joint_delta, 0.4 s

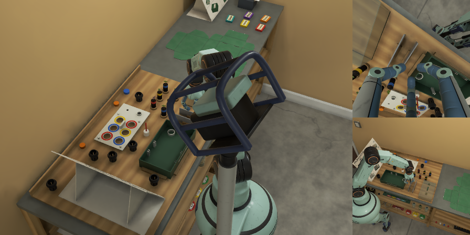R joints 50 24 107 5 46 -146, 302 -363 1011, 0 0 -100, -3 100 0, 28, tips 0 -22 146, 19 11 147, -19 11 147. Torso joints 314. Base. Camera -173 862 2313, 29 -63 -72, -90 -44 2

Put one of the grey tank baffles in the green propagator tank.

R502500500502500497501t500500500i500500500m500500500 B524524500
